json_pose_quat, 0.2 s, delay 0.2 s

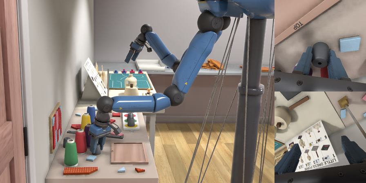R 642 -300 324, 48 -4 -88, 7 100 0, 94. L 517 477 28, 23 -9 -97, 36 93 0, 37. Base. Camera -121 1815 646, 31 -92 -23, -95 -32 2
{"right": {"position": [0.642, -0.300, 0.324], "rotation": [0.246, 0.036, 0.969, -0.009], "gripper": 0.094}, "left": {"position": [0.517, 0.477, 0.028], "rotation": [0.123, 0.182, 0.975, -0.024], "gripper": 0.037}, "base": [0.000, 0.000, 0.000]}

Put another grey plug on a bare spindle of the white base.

{"left": {"position": [0.519, 0.440, 0.066], "rotation": [0.123, 0.194, 0.973, -0.025], "gripper": 0.000}}
